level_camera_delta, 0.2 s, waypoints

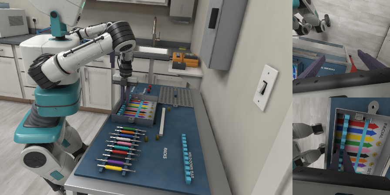R -84 486 948, 0 100 -3, 99 0 -14, 13. L -222 373 1357, 0 100 0, -22 0 98, 128. Base. Camera 533, 3 42 91, 100 -7 0

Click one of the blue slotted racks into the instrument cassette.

R500507500500500500487 L499499500 B500500500
